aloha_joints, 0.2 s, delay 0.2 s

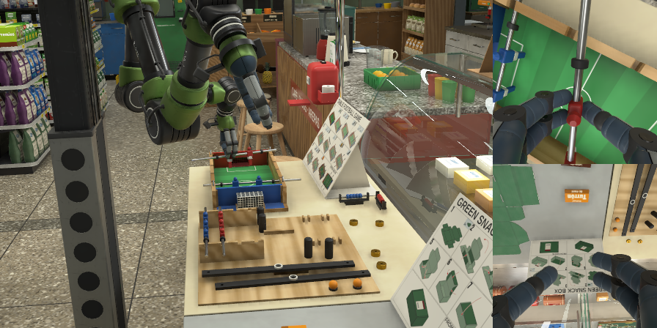R joints 64 27 121 0 -103 -150, 346 -665 1305, 35 2 -94, -6 100 0, 36, tips 0 -27 145, 12 26 147, -12 26 147. L joints 26 -15 106 -26 -89 -97, 325 356 930, 6 -23 -97, -33 91 -24, 8, tips 0 14 145, 12 -12 147, -12 -12 147. Torso joints 823. Base. Camera 234 -1723 1559, 7 95 -31, 100 -8 -4
[0.457, -0.264, 1.858, -0.454, -1.559, -1.692, 0.07, 0.000, 0.014, 0.145, 0.012, -0.012, 0.147, -0.012, -0.012, 0.147, 1.122, 0.468, 2.107, 0.005, -1.806, -2.620, 0.28, 0.000, -0.027, 0.145, 0.012, 0.026, 0.147, -0.012, 0.026, 0.147, 0.823, 0.000, 0.000, 0.000]

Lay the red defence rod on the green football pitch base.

[0.642, -0.146, 1.673, -0.531, -1.214, -2.049, 0.00, 0.000, -0.002, 0.138, 0.012, 0.001, 0.142, -0.012, 0.000, 0.142, 1.123, 0.468, 2.108, 0.006, -1.806, -2.621, 0.28, 0.000, -0.027, 0.145, 0.012, 0.026, 0.147, -0.012, 0.026, 0.147, 0.823, 0.000, 0.000, 0.000]
